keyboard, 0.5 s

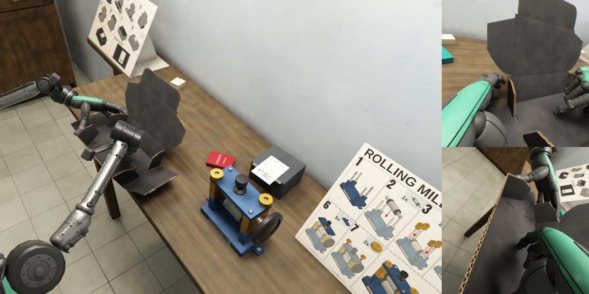R -226 723 674, 12 99 8, -51 0 86, 56, tips 15 -2 124, 15 95 125, 6 43 74, -10 40 66, -21 39 59. L -327 709 801, 46 60 -65, -83 3 -56, 96, tips 15 37 106, 21 -132 106, 3 -132 108, -12 -119 114, -27 -104 103. Base. Camera 1559, 5 69 72, 100 -7 0

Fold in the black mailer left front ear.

R> x15 thumb -1 1 0 index -1 0 0 L> f3 s16 e1 l1 index 1 1 0 middle 1 1 0 ring 0 -8 -6 little -2 -11 -12
